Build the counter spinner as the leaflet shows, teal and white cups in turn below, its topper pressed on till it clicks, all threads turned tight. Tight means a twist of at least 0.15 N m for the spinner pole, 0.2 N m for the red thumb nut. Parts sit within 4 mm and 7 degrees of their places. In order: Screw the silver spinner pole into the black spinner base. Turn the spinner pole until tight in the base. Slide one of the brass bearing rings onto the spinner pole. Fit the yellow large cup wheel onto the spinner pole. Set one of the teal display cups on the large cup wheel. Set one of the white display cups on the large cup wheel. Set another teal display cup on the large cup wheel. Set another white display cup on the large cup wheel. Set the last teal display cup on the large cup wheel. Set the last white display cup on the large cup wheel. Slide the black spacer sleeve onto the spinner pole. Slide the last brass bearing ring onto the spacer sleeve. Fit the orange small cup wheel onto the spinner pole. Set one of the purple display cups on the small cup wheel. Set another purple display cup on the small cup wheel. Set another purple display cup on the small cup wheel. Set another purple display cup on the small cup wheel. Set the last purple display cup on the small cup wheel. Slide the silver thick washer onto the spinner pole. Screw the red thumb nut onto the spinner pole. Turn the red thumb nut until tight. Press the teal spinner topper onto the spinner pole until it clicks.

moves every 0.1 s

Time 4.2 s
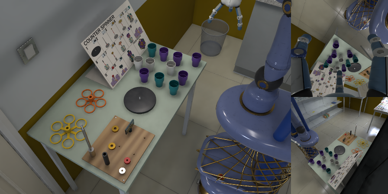C553 R596709525500600500459500409142t500418647i571541647m429541647e627639451

hold
B501503500
B504509498
B507518496
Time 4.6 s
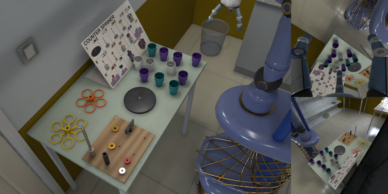C553 R595709524500600499459499409142t500418647i571541647m429541647e626639449

B511528495
B515537493
B518545491
B521551490
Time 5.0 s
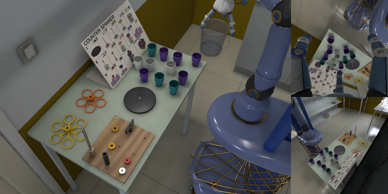C553 R584709512500600499457499410142t500418647i571541647m429541647e615639439

B523557489
B525561488
B526565488
B526566488
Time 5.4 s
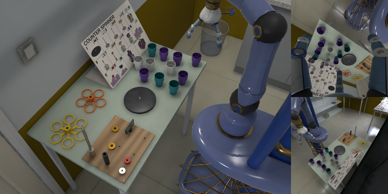C553 R566709495500600499454500411142t500418647i571541647m429541647e595639421

B526566487
B526564487
B525561488
B523557489
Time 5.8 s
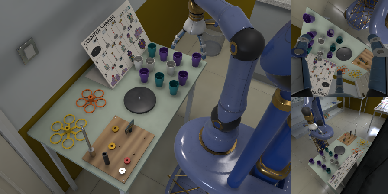C553 R548709478500600500451500413142t500418647i571541647m429541647e574639402

B521551491
B518545492
B515537493
B511528495
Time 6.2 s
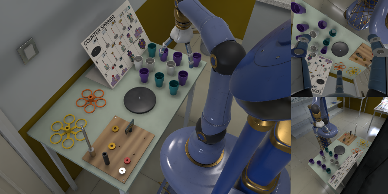C553 R535709466500600500449500414142t500418647i571541647m429541647e558639390

B507518497
B503509498
hold
hold
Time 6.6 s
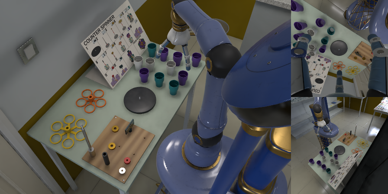C553 R533709464500600500449500414142t500418647i571541647m429541647e554639387

hold
hold
R491500492500499500500t500504500i496498500m504498500
R480501484500497500500t500510500i492495500m508495500
R468502474500496500500t500512500i490494500m510494500
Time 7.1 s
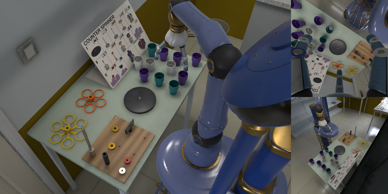C553 R529709461500600500450500413138t500423647i567538647m433538647e555639385

R460503469500495500500t500510500i491495500m509495500
R456503465500495500500t500507500i491495500m509495500
R454503464499494501500t500506500i491495500m509495500
R454503464499494501500t500505500i491495500m509495500
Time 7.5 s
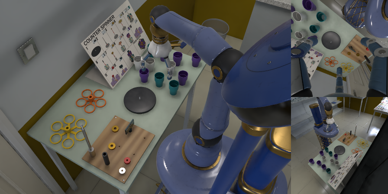C553 R511710447501600500457500410113t500434647i555532647m445532647e557639381

R454503464499494501500t500506500i491495500m509495500
R454503463499494501500t500507500i491495500m509495500
R454503463500495501500t500508500i491494500m509495500
R454503464500495501500t500508500i490494500m510494500
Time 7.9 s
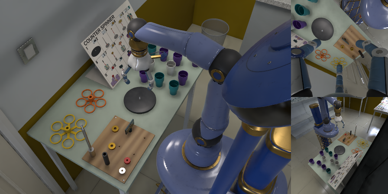C553 R492711432501600500464501407091t500442647i545526647m455526647e555639381

R454503464499494501500t500508500i490494500m510494500
R454503464499494501500t500508500i490494500m510494500
R454503464500494501500t500508500i489494500m511494500
R454503463500494501500t500510500i489494500m511494500
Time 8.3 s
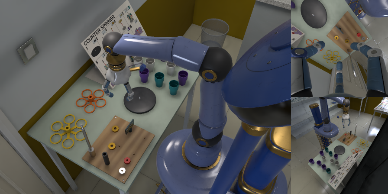C553 R473713417501600501472501404067t500452647i533519647m467519647e546639384

R454503464499494501500t500512499i495497499m505497499
R453503464499495501500t500512499i495497499m505497499
R453503464499495501500t500513500
R455503465500494501500t500503499i493496498m507496498
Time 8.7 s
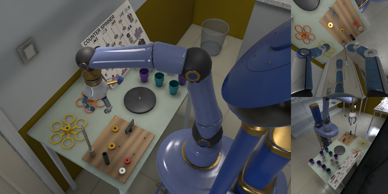C553 R454714402501600500480500402046t500467646i526515646m474515646e533642386

R458503467500494501500t500515495i477487490m523487490
R467503474499496501500t500503500i500500501m500500501
R477502482499497501500t500512497i491495496m509495496
R488500491t500496503i511507505m489506505
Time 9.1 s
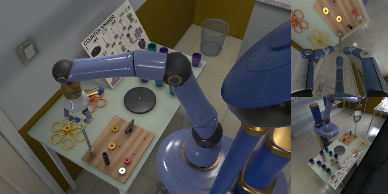C553 R440715391501600500487500401026t500476645i516509644m483510644e520646387

hold
hold
R500500501
Rm498501500
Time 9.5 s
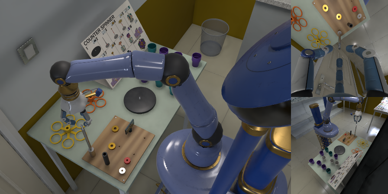C553 R438715390500600500487500401039t500472647i523514647m477513647e520647387

Ri501500500
R499506500t500505500i496497500m505497500
R497516500m504498500
R497526500t500505500i495497500m504498500
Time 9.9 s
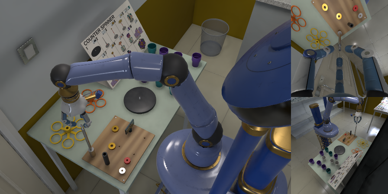C553 R438720390500600500487500401031t500476647i521512647m480512647e519647387

R498531500t500505500i495497500m505497500
R500532500t500505500i495497500
R500528500t500505500i495497500m504497500
R500519500t500505500i495497500m505497500
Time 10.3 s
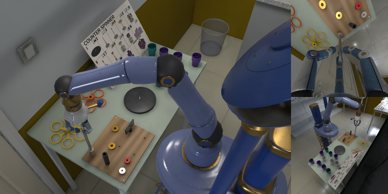C553 R437732390500600500487500401020t500482647i515509647m484509647e516648387

R501509500t500505500i495497500m505497500
Rt500505500i495497500m505498500
Rt500505500i495497500m505497500
Rt500505500i495497500m505497500
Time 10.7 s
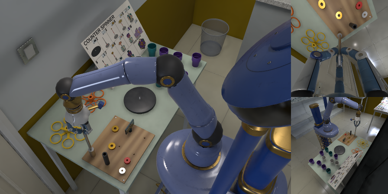C553 R438733390500600500487500401010t500488647i511506648m488507647e516649388

Rt500501499i498499499m502499499
Rt500505497i492496495m507496495
Rt500509495i487493492m512493492
R500499500t500511494i485492490m515492491
R500498500i486492491
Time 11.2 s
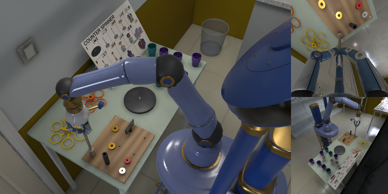C553 R438733390500600500487500401007t500489646i509505647m489506647e516649388

R500496501
R500494501
R502492503
R503490505
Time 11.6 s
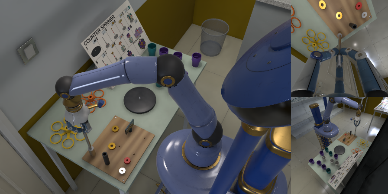C553 R438731390500600500487500401007t500489646i509505646m489506647e517648388

R506488509500499500500
R509488514500498500500
R514490520500498500500
R517492526500497500500
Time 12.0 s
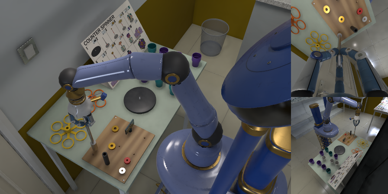C553 R441727396500600500489500401007t500489646i509505646m489506647e521646389

R521494532500496499500
R524495537501496499500
R527496540501496500500
R528496542500496500500
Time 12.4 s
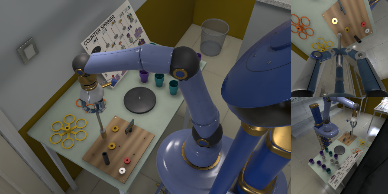C553 R451725411500600500495500400007t500489646i509505646m489506647e528644391

R529495543500495499500
R528496544500495499500
R529496543501495500500
R529497543501495500500
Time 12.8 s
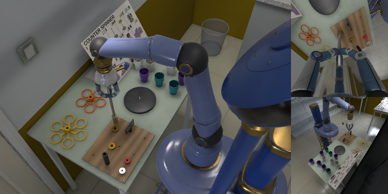C553 R463724429500600500502500400007t500489646i509505646m490506647e534642393

R529497543501495499500
R528498543500495499500
R528499543500496500500
R528500542501496500500
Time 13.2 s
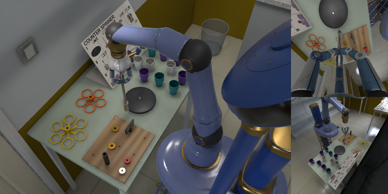C553 R475723447500600499509499400007t500489646i509505646m490506647e536642396

R525500539501496500500
R523501535501496499500
R520501530501496499500
R516501524
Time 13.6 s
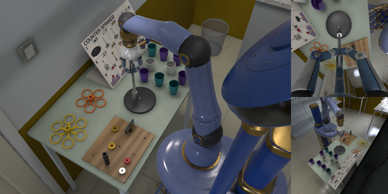C553 R485724462500600500515500401007t500489646i509505646m490506647e537643401

R512501517500498500500
R508500512
R505500507
R503500503
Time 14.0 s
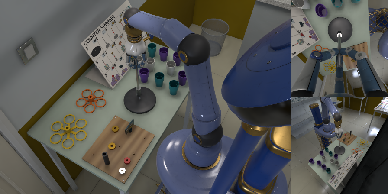C553 R489724467500600500517500401007t500489646i509505646m490506646e536644404

hold
R500499501
hold
R500499500i486493492m514491491
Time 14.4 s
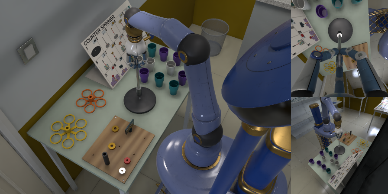C553 R489724468500600500517500401007t500489646i509505646m490506646e536644404

hold
R501500499t500511494i484492490m516490490
R500501499t500512494
R500503498
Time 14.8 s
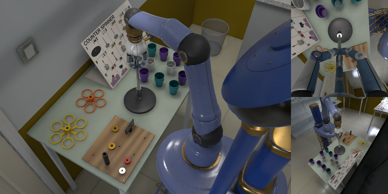C553 R489725468500600500517500401007t500489646i509505646m490506646e536644404

R501504497m516490489
R501505497
R501504498
R501504499
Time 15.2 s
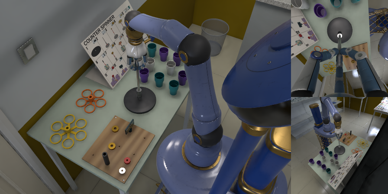C553 R490727466500600500517500401007t500489646i509505646m490506646e537644403

R500504499
R500503500
R500502500
R500501500
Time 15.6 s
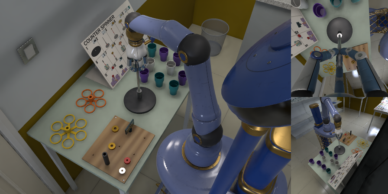C553 R490728466500600500517500401007t500489646i509505646m490506646e537644404

hold
R500500500
hold
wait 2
R500500500500499500500
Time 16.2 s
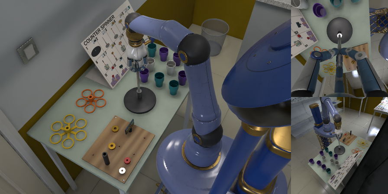C553 R490729466500600500517500401007t500489646i509505646m490506646e536644404

R500502500
R500503500
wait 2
R498500499
hold
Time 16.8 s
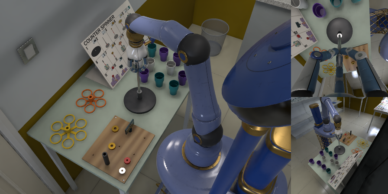C553 R490730467500600500518500402007t500489646i510505647m490506646e536644404

R498500499500504500500
R498500499500525501500
R499500499500547501500
R499500499500559500500m514490491
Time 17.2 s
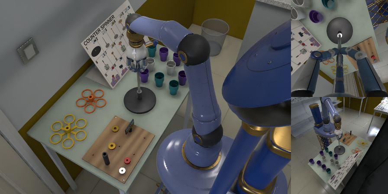C553 R490730466500600500484500401007t500489646i510504647m491506646e536644403

R499500500500562500500
R499500500500562500500
R499500499500562501500
R498500499500563501500
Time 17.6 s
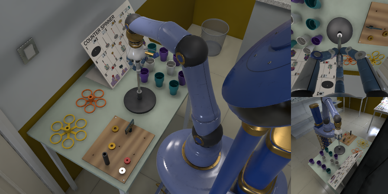C553 R490730466500600500413500450007t500489646i510504646m491506646e534644402

R499500500499562501500
R499500500499562500500
R499500499500562500500i482494490m513489491
R499500499500563500500e493501495
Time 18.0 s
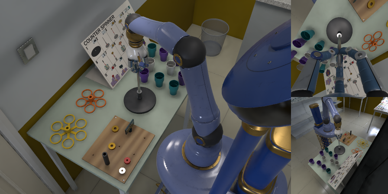C553 R490730466500600500407500537006t500489646i510504646m490506646e533644401

R499500500500562501500
R499500500500562501500
R499500499500562501500
R499500499500562500500
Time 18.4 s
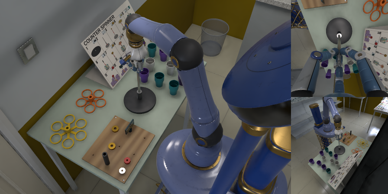C553 R490730466500600500472500596006t500489646i509505646m489506646e530645399

R499500499500561500500
R500500500500562500500
R500500499500562501500
R500500499500562501500m515488490
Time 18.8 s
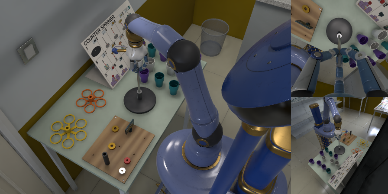C553 R490730467500600500557500582006t500489646i509505646m489506646e528645398

R499500499500562500500
R499500499499561500500e489503494
R499500499500561501500
R499500499500562500500
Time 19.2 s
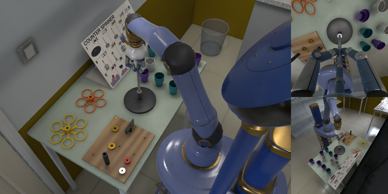C553 R490730467500600500600500508007t500490646i509506647m490506646e525646396

R499500499500558500500
R499500499500537500500
R499500498500515500500
hold
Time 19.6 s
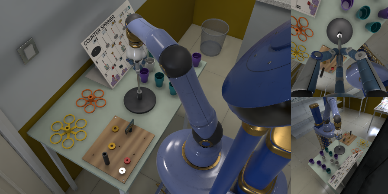C553 R490730467500600500588500453006t500489646i510505647m490506646e522647395

hold
R500500499t500509495i486494492m511491493
R501500499500495500500t500503499i495498498m504497498
R501500499500474500500t500499500i501500500m499500500
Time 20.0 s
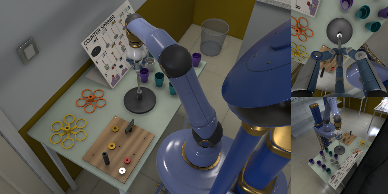C553 R490730467500600500589500455007t500489646i510505647m490506646e522647395

R500501499500452500500t500499500i501501500m499501500
R500501499500440500500t500499500i501501500m498501500
R500500500500438500500t500498500i501501500m498502500
R500500500500438500500t500495499i504502499m496503500
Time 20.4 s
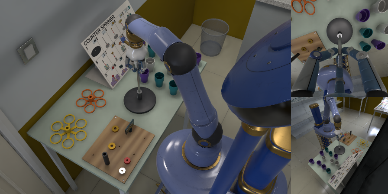C553 R490730466500600500595500530012t500487647i512507648m488507646e526646396

R500499500500438500500t500496500i505502499m497502500
R501499500500438500500t500497500i503502499
R501500500500438500500i501501500
R500500500500438499500m499500500
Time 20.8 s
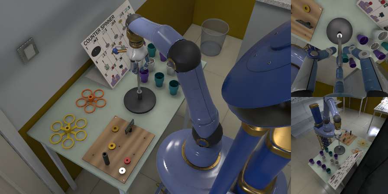C553 R490730466500600500536500593020t500483647i516509646m485509647e529645398

R500500500500438499500
R500500500500439500500
R500500500500439500500
R500499500500438500500
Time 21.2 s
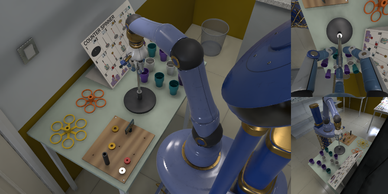C553 R490730466500600500450500586020t500482647i516509647m485509647e531645400

R500499500500438500500
R500500500500438500500
R500500500500439500500
R500500500500439499500
